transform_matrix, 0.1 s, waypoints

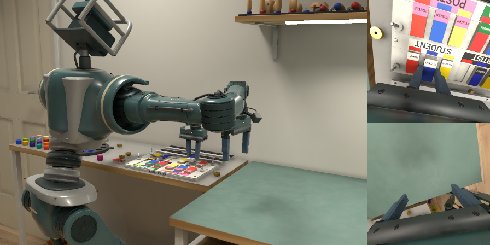R 361 -383 163, 1 0 -100, -99 -14 0, 110. L 507 -28 50, 0 1 -100, -29 96 1, 29. Base. Camera -618 -1192 514, 66 72 -19, 74 -68 1
right matrix: 0.142 -0.990 0.005 0.361 -0.990 -0.142 -0.005 -0.383 0.006 -0.005 -1.000 0.163; gripper: 0.110
left matrix: -0.956 -0.293 -0.003 0.507 -0.293 0.956 0.005 -0.028 0.001 0.006 -1.000 0.050; gripper: 0.029
base: 0.000 0.000 0.000

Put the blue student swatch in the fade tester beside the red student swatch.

right matrix: 0.146 -0.989 0.005 0.361 -0.989 -0.146 -0.005 -0.383 0.006 -0.004 -1.000 0.163
left matrix: -0.951 -0.310 0.001 0.505 -0.310 0.951 0.002 -0.029 -0.001 0.001 -1.000 0.034; gripper: 0.021
